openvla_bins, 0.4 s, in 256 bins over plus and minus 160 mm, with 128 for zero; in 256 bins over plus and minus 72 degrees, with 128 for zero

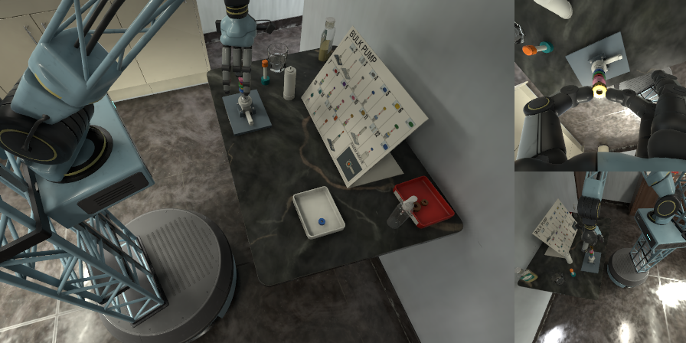R -47 -329 944, 4 56 83, -16 82 -55, 18, tips 0 -23 158, 30 95 176, 0 19 160, -30 95 176. Camera 1551, -4 -55 -83

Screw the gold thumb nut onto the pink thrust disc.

128 130 133 128 128 128 6 128 128 128 128 128 128 128 128 128 128 128 128
